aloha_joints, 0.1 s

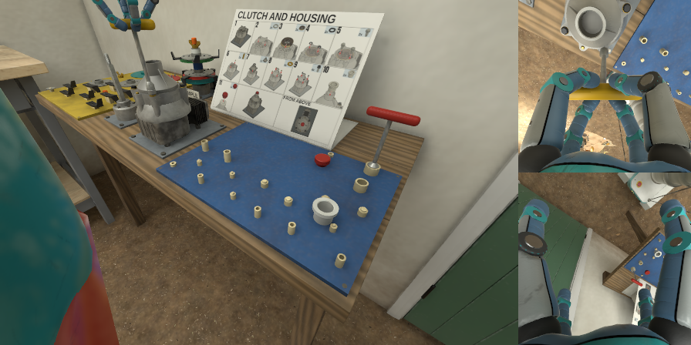R joints 121 70 -78 96 127 -109 -32, 383 -249 1301, 0 0 -100, 0 100 0, 126, tips 0 -73 123, 72 0 123, 0 72 123, -72 0 123. L joints 57 120 -67 112 -71 75 -2, 297 564 1055, 0 1 -100, 99 -15 0, 18, tips 0 15 122, 16 0 122, 0 -17 122, -16 0 122. Torso joints 482. Base. Head 47 37. Camera 135 63 1089, 54 58 -61, 73 -68 0
[0.988, 2.090, -1.161, 1.950, -1.231, 1.316, -0.030, 0.15, 0.000, 0.015, 0.122, 0.016, 0.000, 0.122, 0.000, -0.017, 0.122, -0.016, 0.000, 0.122, 2.116, 1.225, -1.353, 1.670, 2.209, -1.904, -0.564, 1.00, 0.000, -0.073, 0.123, 0.072, 0.000, 0.123, 0.000, 0.072, 0.123, -0.072, 0.000, 0.123, 0.482, 0.000, 0.000, 0.000, 0.823, 0.653]

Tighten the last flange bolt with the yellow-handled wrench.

[0.987, 2.088, -1.164, 1.948, -1.229, 1.318, -0.518, 0.03, -0.002, -0.002, 0.112, -0.002, 0.006, 0.113, -0.008, 0.003, 0.111, 0.008, 0.005, 0.107, 2.116, 1.224, -1.353, 1.669, 2.209, -1.905, -0.564, 1.00, 0.000, -0.073, 0.123, 0.072, 0.000, 0.123, 0.000, 0.072, 0.123, -0.072, 0.000, 0.123, 0.482, 0.000, 0.000, 0.000, 0.822, 0.652]
